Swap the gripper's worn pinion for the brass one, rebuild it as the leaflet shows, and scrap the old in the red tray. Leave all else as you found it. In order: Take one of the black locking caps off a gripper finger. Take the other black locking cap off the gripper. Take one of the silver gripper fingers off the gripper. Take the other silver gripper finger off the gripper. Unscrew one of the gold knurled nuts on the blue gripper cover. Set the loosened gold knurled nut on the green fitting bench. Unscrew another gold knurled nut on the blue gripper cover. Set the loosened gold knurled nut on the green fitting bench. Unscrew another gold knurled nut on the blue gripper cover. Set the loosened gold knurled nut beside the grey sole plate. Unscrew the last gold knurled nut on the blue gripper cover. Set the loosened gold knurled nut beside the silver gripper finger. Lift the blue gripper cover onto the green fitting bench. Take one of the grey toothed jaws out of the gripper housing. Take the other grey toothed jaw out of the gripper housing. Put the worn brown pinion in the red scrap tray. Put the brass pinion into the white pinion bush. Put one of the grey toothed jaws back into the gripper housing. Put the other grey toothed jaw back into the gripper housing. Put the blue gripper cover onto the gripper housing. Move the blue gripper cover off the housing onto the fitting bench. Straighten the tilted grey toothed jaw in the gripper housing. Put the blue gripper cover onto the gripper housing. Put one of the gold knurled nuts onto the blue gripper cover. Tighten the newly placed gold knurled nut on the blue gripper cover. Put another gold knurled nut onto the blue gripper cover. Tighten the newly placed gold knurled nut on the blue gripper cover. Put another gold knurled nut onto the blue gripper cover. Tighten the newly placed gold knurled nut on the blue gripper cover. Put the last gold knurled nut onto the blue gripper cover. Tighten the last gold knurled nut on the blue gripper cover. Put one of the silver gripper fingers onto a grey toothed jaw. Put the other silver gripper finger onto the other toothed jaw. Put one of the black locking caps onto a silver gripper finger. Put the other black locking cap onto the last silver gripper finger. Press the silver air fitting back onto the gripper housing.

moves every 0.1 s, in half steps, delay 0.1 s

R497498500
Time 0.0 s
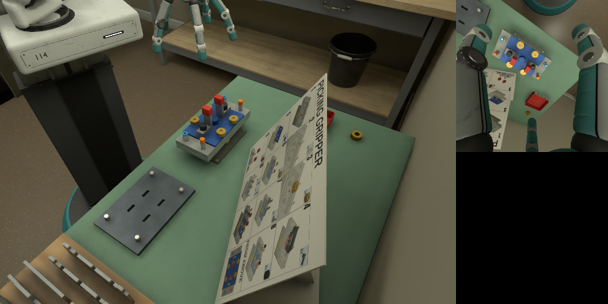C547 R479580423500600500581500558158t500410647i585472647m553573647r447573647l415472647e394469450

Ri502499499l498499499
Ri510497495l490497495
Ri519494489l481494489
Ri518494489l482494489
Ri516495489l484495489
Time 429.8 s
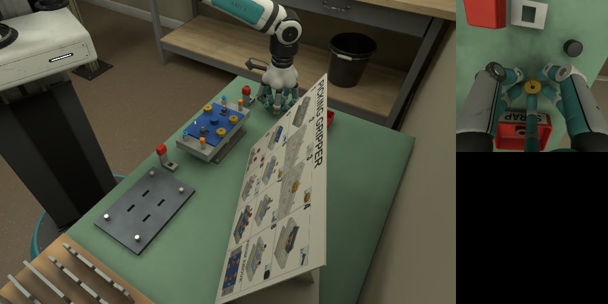C547 R536650447500600500598500518032t500476646i523492647m514519647r486519647l477493646e443546436

Rt500504500i495502500m496495499r503496500l505501500
Rt500504500i495501500m496495499r504496500l505501500
Rt500504500i495501500m497495500r503496500l505501500
Rt500499500i499500500m500499500r504496500l500501500
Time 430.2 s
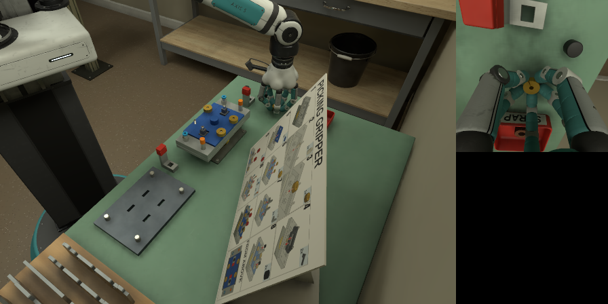C547 R536650447500600500598500518021t500480647i518494647m510514647r489515647l481494647e443546436

Rt500504498i494502497m496495497r504495497l506502497
Rt500510494i485505491m491488490r509488491l514505491
Rt500516491i478508486m486482485r512483486l522507486
Rt500516491i477508485m486481485r512482486l522507486
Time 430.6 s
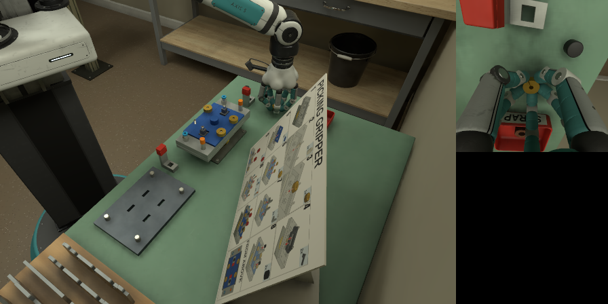C547 R536650447500600500598500518018t500481646i517494647m509513646r491513647l482494646e443546436

Ri478507486m487482487r512483487
Ri478506486
Rt500516491m488483487
hold
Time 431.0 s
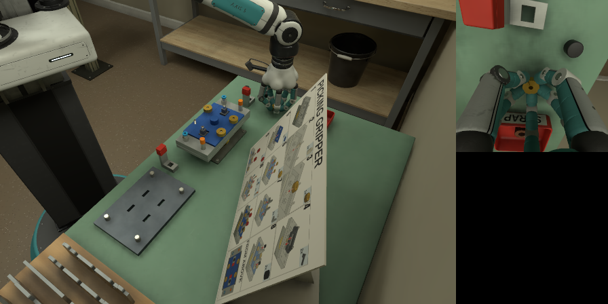C547 R536651447500600500598500518017t500481646i517495646m509512646r490512646l483494646e443546436

R496494502
R496482502
R493466499500496500500
R474446487500472500500
R451428473500444500500i478505486l522505487
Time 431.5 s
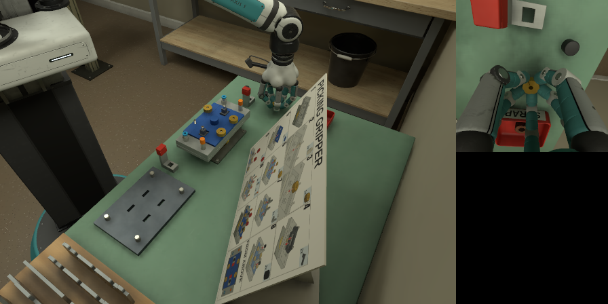C547 R536647447500600500598500519017t500481646i517495646m509513646r491512646l483494646e443543436

R435416467500426500500
R427414461500414500500
R424416458500408500500
R422420460499406501500
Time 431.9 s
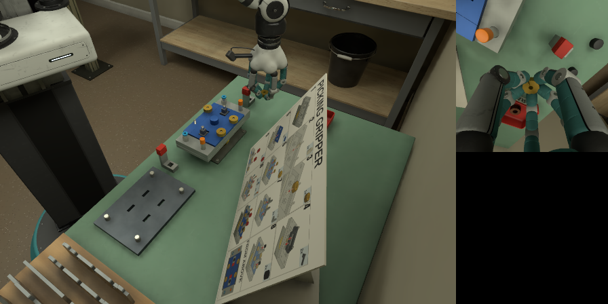C547 R523630440500600501575499566017t500481646i517495646m509512646r491512646l483494646e434516432

R421442459499406501500
R422466457499406501500i478504487m489483488r511484488
R424488458499406501500
R424506458499406501500
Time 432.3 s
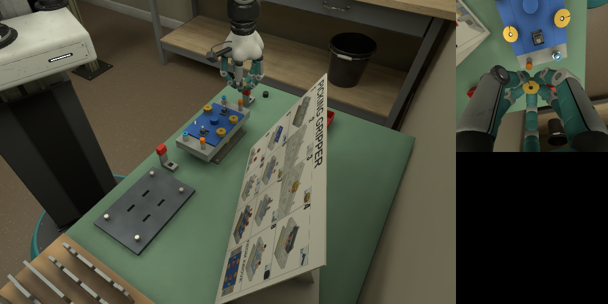C547 R506618430500600500512500599017t500481646i517495646m509512646r491512646l483494646e422497428

R422518460499406501500
R422524460499408501500
R424526461500410500500
R431524463500416500500
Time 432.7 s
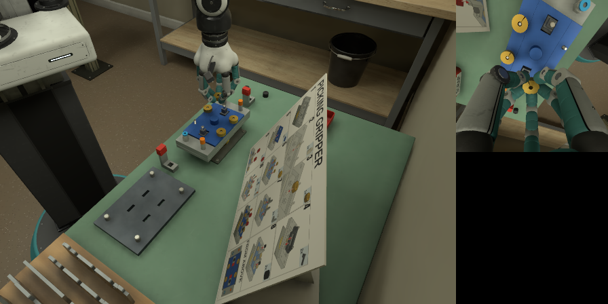C547 R492621422500600500451500587017t500481646i517494646m509512646r491512646l483494646e414490424

R440520468499428501500
R455514477499448501500
R473508488500468500500
R486502495500486500500
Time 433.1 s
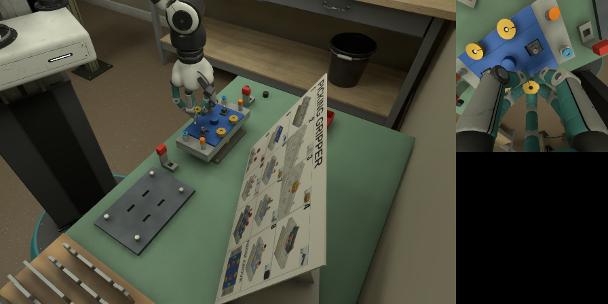C547 R477626414500600500409500542017t500481646i517494646m509512646r491512646l483494646e410487420

Ri477503486
hold
hold
R496510502
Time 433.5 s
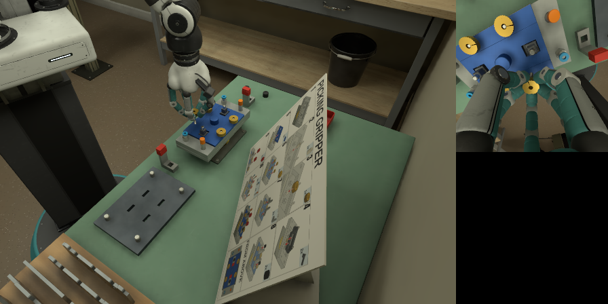C547 R476627413500600500407500536017t500481646i517494646m509512646r491512646l483494646e410487420

R494522503
R496520502
R497512500
R497508500
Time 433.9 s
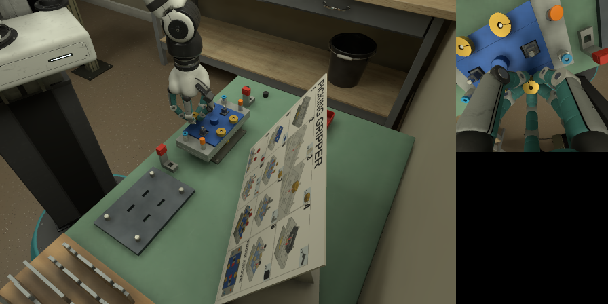C547 R475631414500600500407500536017t500481646i517494646m509512646r491512646l483494646e412488420

R497508500
R497508500
R497506500
hold
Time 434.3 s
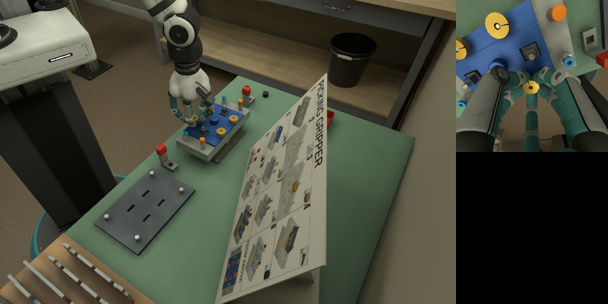C547 R475633414500600500407500536017t500481646i517494646m509512646r491512646l483494646e413490420

hold
R497500500500528500500m489483488r510483488l522505487
R497500500500560500500
R497500500500582500500
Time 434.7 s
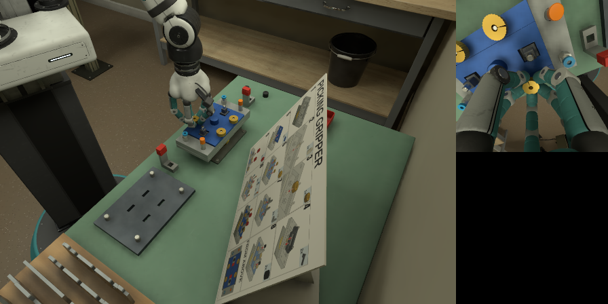C547 R476633414500600500410500544017t500481646i516494646m509512646r491513646l483494646e414490420

R497500500500596500500
R497500500500602500500
R496500499500602500500
R497500497500600500500
